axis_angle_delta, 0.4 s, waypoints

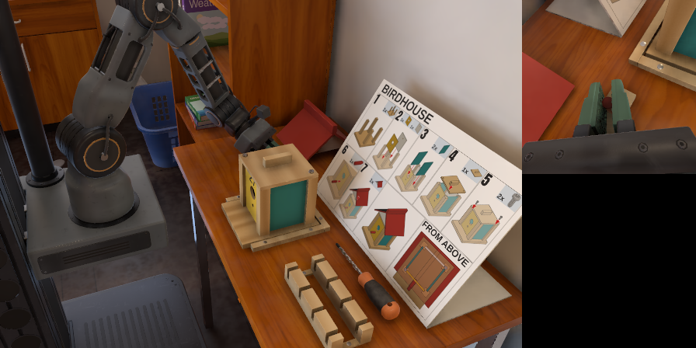R 500 -32 39, 51 -69 -51, -81 -59 -1, 11. Base. Camera 82 -909 678, 32 75 -58, 92 -39 0

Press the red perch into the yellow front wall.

position: -3.1 -0.6 6.5; rotation: 0.44 0.21 -0.87 23.4; gripper: 0.0
base: 0.0 0.0 0.0
